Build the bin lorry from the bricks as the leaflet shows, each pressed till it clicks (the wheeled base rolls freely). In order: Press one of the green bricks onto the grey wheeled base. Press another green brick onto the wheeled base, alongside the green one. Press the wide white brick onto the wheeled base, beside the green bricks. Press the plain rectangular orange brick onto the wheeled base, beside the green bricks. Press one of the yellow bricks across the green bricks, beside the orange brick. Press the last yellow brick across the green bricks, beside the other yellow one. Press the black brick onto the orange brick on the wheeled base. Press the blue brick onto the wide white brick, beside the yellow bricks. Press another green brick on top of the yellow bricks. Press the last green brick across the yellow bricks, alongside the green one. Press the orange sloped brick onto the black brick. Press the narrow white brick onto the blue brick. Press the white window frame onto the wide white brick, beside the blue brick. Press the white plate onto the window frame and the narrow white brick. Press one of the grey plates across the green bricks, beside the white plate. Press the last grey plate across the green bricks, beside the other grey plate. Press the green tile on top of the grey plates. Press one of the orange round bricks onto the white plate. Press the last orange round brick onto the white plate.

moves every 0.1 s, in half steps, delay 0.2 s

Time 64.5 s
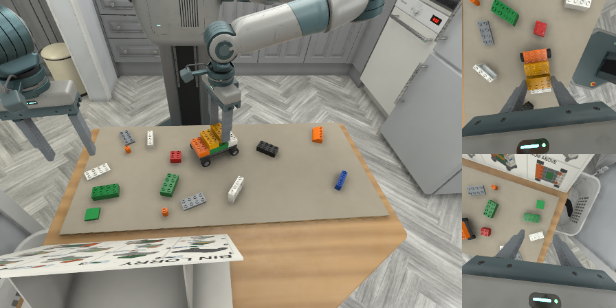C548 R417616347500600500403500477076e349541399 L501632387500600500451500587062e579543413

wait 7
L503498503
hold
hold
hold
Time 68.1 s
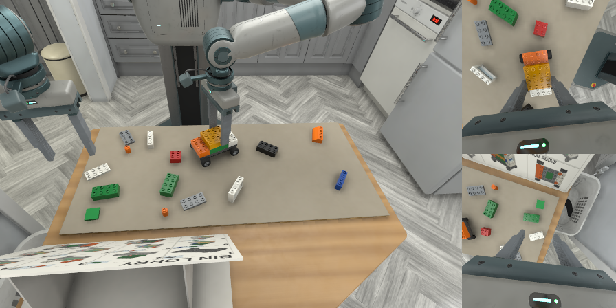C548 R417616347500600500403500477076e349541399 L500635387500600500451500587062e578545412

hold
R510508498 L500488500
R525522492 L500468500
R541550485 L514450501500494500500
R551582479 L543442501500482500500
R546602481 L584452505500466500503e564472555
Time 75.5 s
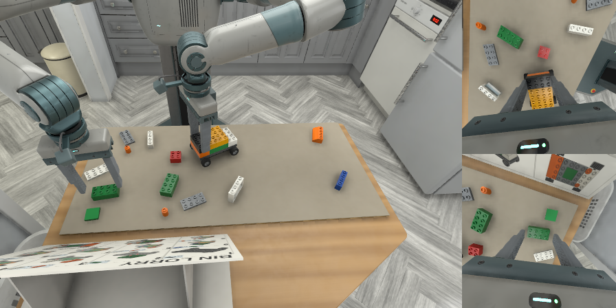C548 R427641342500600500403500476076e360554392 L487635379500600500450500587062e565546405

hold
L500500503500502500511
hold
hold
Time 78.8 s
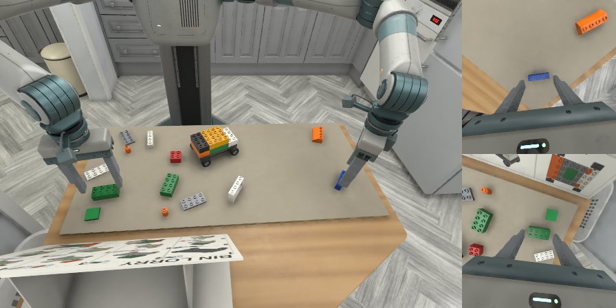C548 R427641342500600500403500476076e360554392 L592640357499600500553500585076e608556440

L497498500500500500500
hold
hold
hold
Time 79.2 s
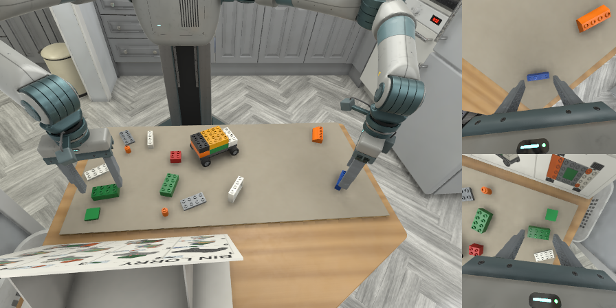C548 R427641342500600500403500476076e360554392 L593641357500600500554500584076e608557440

L497498503
hold
L497502503
L499510502
L499522502
L499534502
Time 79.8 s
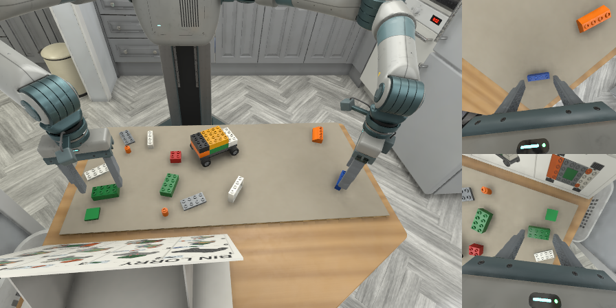C548 R427641342500600500403500476076e360554392 L592642357500600500554500584076e608557440

L499532502
L499522502
L499508502500500500460
L497500503500500500460
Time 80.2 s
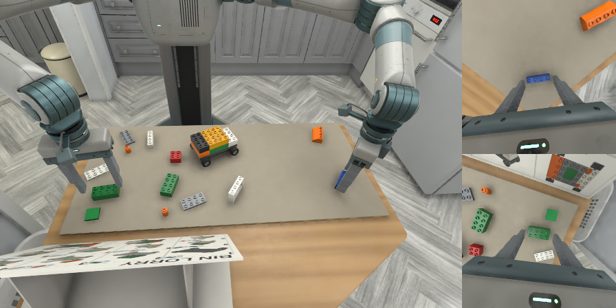C548 R427641342500600500403500476076e360554392 L592646357500600500554500584076e607559439

L496496502500500500460
L496496502500500500490
L496484502500500500490
L492462504498498499490
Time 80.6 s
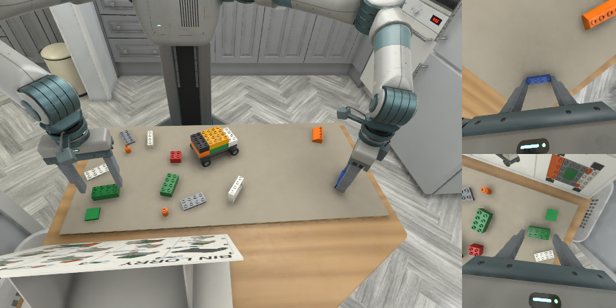C548 R427641342500600500403500476076e360554392 L592648357500600500554500584062e607560439

L473434511498492499500
L445408522500480500500
L413400537500468500500
L383406548502456501500e501452508
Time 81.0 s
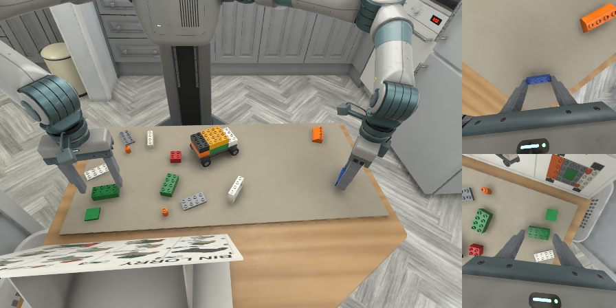C548 R427641342500600500403500476076e360554392 L591644357500600500553500585062e608558440

L362422558502450501500e493454496
L350438563502444501500
L343454565502442501500
L340464565502440501500
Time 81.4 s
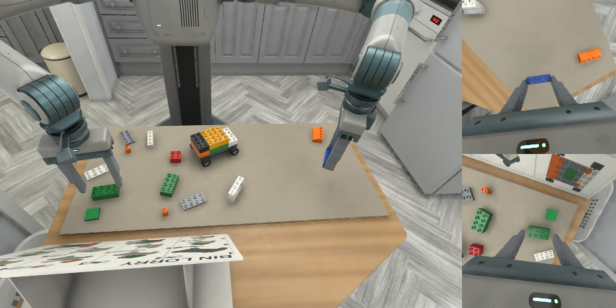C548 R427641342500600500403500476076e360554392 L575629364501600499534501594062e609550442

L339476567502440501500e463470457
L336484567502440501500
L336494567500440503500
L339502567500442503500
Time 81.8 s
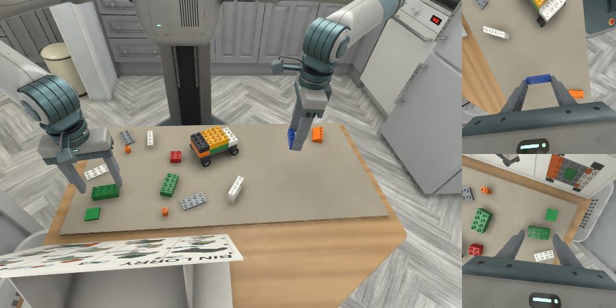C548 R427641342500600500403500476076e360554392 L550622374501600499501501600062e605545438

L347510563500444503500
L362520558502450501500e428492428
L389532546502460501500e436500437
L421542533502472501500e450512451
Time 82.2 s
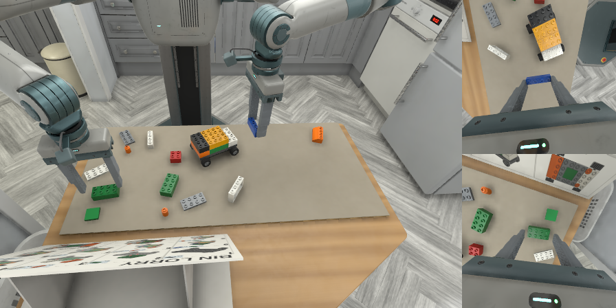C548 R427641342500600500403500476076e360554392 L524622384501600499469501595062e596541428

L454548522500482503500e467522468
L477546512
L491534505
L497520503
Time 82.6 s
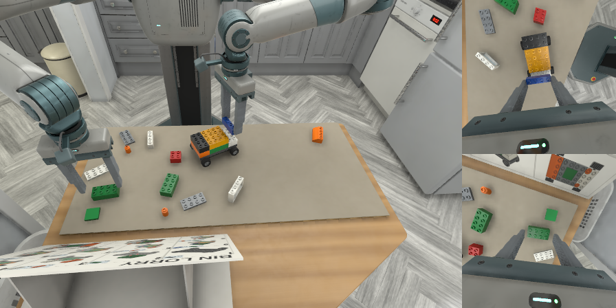C548 R427641342500600500403500476076e360554392 L509628391501600500451500587062e586542419

L499510502
hold
hold
hold
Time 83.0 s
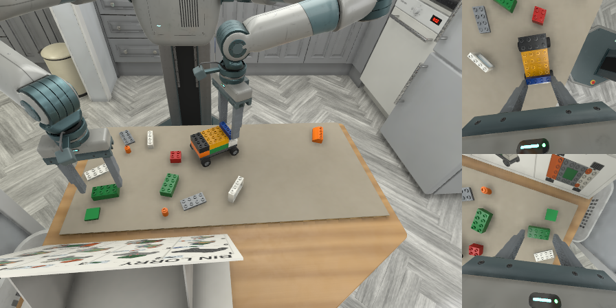C548 R427641342500600500403500476076e360554392 L508633391500600500450500586062e586544418

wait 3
L499500502
L497500500
hold
L497500500
L499502502
